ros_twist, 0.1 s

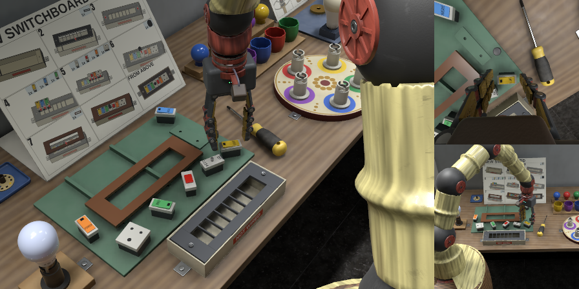R 549 -321 842, 0 0 -100, -54 -84 0, 57. Camera 27 243 1533, 51 -52 -68, -72 -69 -1

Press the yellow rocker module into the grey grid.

twist: {linear: {x: 0.001, y: 0.002, z: -0.019}, angular: {x: 0.00, y: 0.00, z: 0.00}}
gripper: {position: 0.037}
